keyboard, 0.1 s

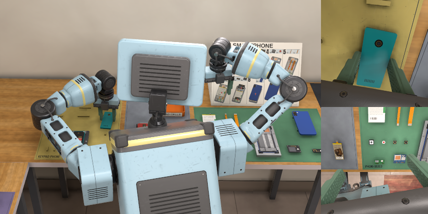R 244 1126 1525, 0 100 0, 97 0 24, 110. L -211 1354 1631, 0 100 -1, 99 0 -12, 48. Base. Camera 1370, 1 62 79, 100 -2 0

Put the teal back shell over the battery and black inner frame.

L> r7 x2
